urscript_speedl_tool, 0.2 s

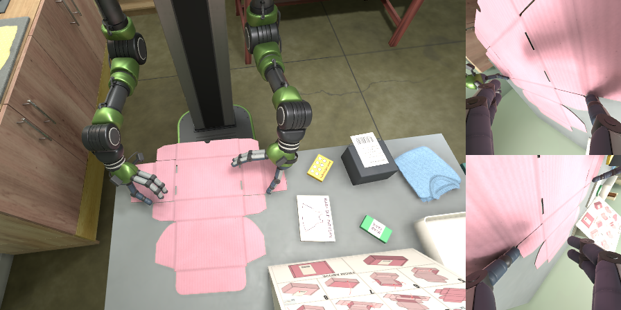R -283 771 256, 67 57 -48, 67 -74 6, 74, tips 0 -46 145, 12 45 147, -12 45 147. L 27 762 316, -70 66 -28, 70 56 -44, 126, tips 0 76 145, 12 -74 147, -12 -74 147. Base. Camera 819, -4 89 46, 100 5 0

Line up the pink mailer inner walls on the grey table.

speedl(in_tool([0.039, 0.005, -0.018, 0.02, 0.04, 0.00]), a=5) # right
rq_move(95) # right
set_thumb([0.000, 0.000, 0.000]) # right
set_index([0.000, 0.000, 0.000]) # right
set_middle([0.000, 0.000, 0.000]) # right
speedl(in_tool([0.059, -0.029, -0.018, 0.02, 0.05, 0.10]), a=5) # left
rq_move(0) # left
set_thumb([0.000, 0.000, 0.000]) # left
set_index([0.000, 0.000, 0.000]) # left
set_middle([0.000, 0.000, 0.000]) # left
set_base([0.000, 0.000, 0.00])
